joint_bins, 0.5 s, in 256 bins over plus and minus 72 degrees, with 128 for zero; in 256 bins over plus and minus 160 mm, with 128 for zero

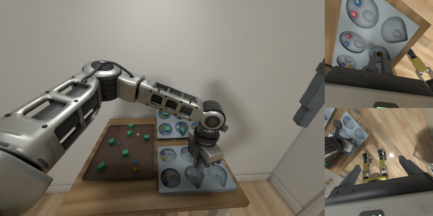R joints 140 37 -102 102 -47 101 -115, 344 -138 334, 0 0 -100, 0 -100 0, 110. L joints 102 21 -109 100 99 -74 30, 417 47 52, 0 1 -100, -71 -70 0, 14. Torso joints 331. Base. Camera 121 40 430, 78 39 -49, 44 -90 0

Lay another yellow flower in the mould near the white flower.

128 128 128 128 128 128 128 255 127 127 128 127 127 129 128 31 128 128 128 128
